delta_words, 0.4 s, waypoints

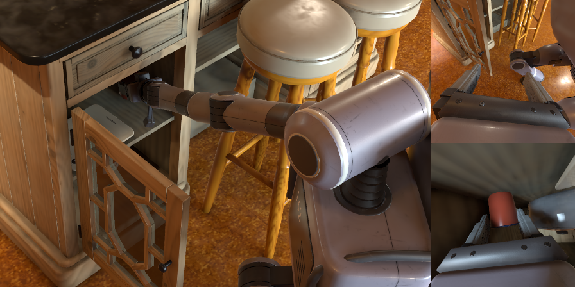R -131 1345 1593, -39 51 77, -89 -1 -45, 60. L 93 1184 742, 9 53 85, 98 9 -16, 94. Camera 1403, 6 70 71, 100 -8 0

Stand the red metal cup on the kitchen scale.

R right 1 up 3 near 3 tipaway 0 close 10
